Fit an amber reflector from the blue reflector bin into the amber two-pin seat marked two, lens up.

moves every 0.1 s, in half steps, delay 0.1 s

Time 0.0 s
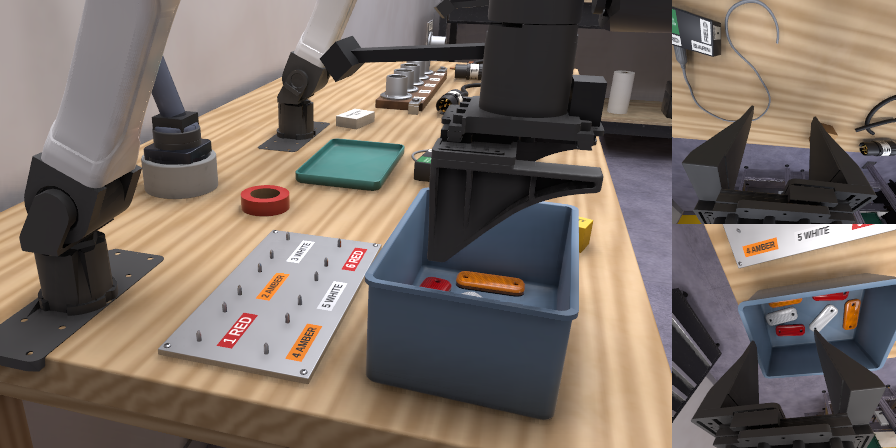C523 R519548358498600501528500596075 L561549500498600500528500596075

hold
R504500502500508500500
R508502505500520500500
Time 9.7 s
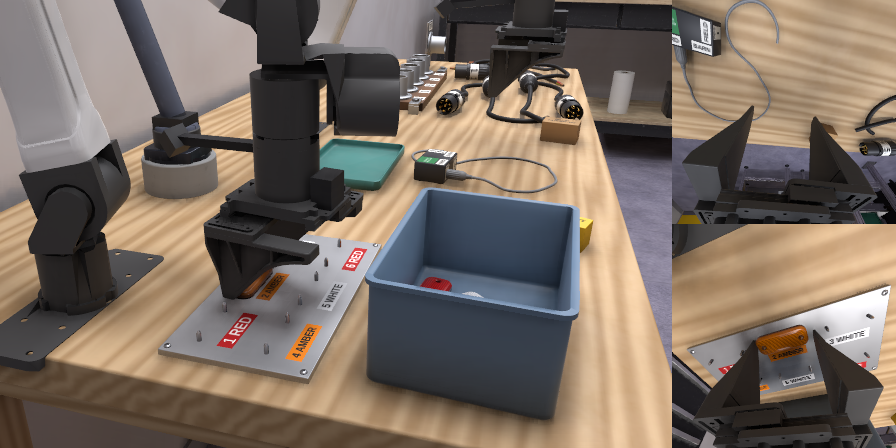C523 R478572388497600507539495592075 L561549500498600500528500596075

hold
R495512496
R498492497498500501500
R500466496
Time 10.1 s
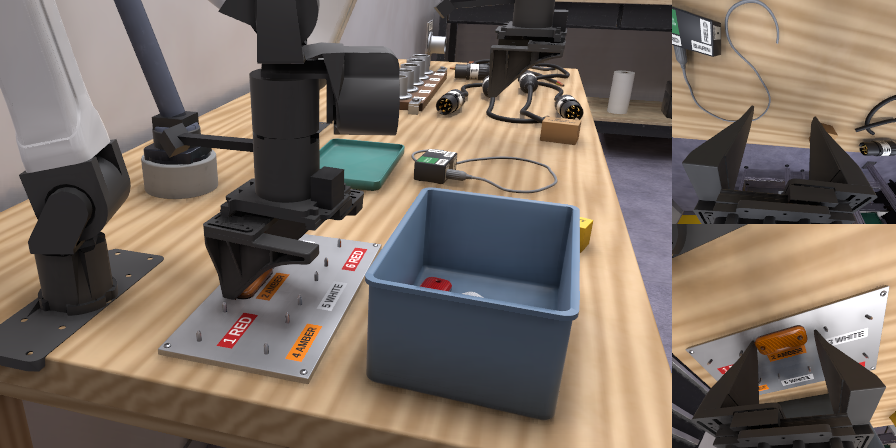C523 R478572387497600507539495592075 L561549500498600500528500596075

R501434495
R506408494
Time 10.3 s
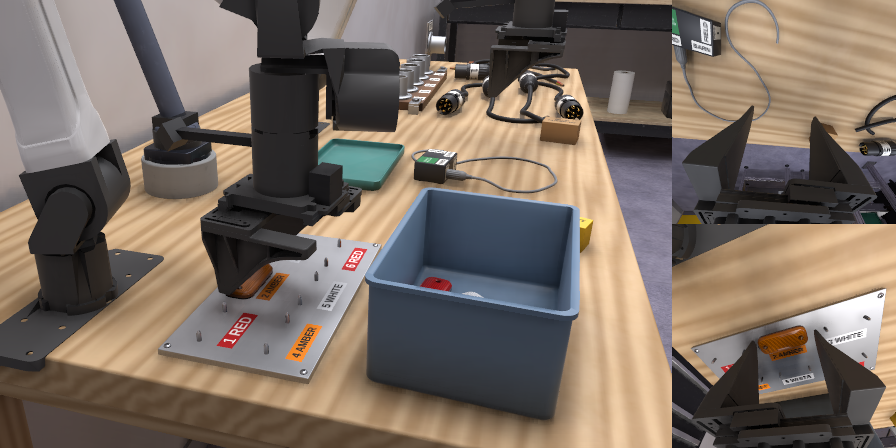C523 R477569387495600507539495592075 L561549500498600500528500596075

R506404494
R501414495
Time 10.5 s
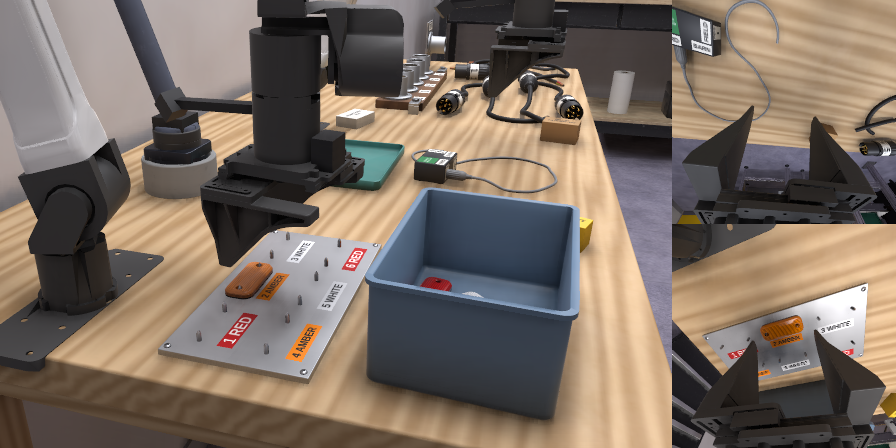C523 R478561387497600507539495592075 L561549500498600500528500596075

R500434496
R500452496
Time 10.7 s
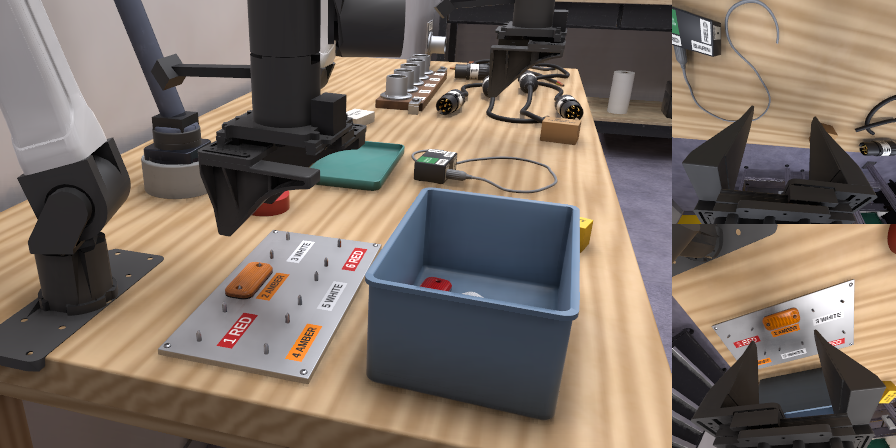C523 R478554387497600507539495592075 L561549500498600500528500596075

R500472496
hold
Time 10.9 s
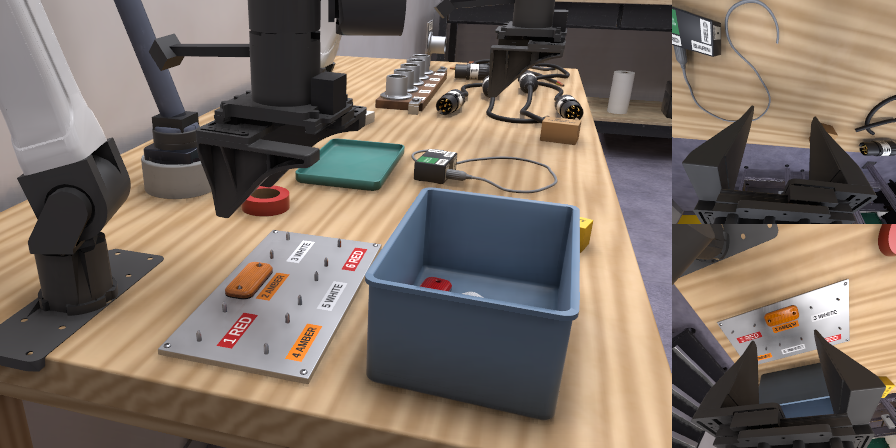C523 R478550387496600507539495592075 L561549500498600500528500596075

hold
hold
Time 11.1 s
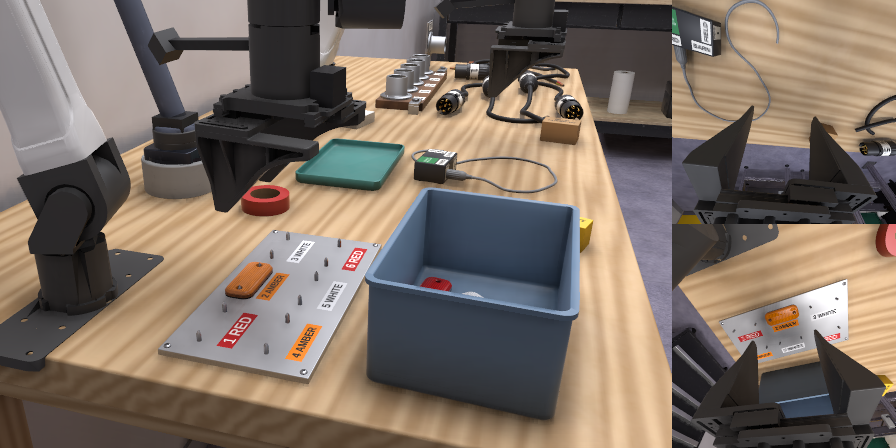C523 R477550387496600507539495592075 L561549500498600500528500596075

hold
hold
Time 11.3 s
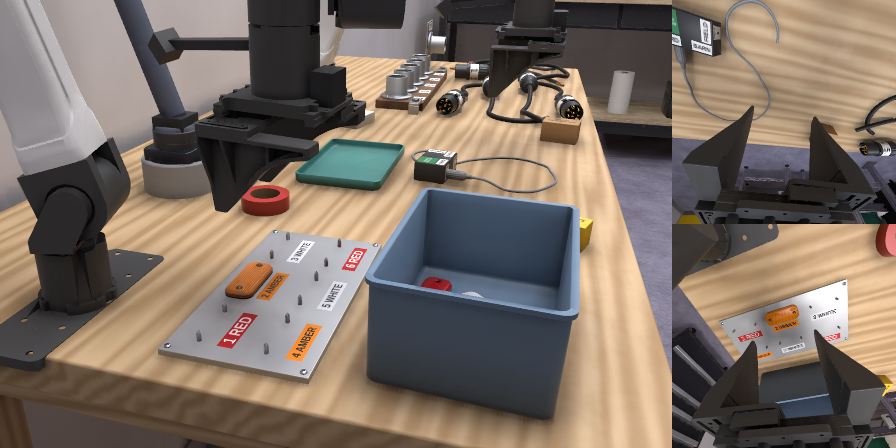C523 R477550387496600507539495592075 L561549500498600500528500596075

hold
hold
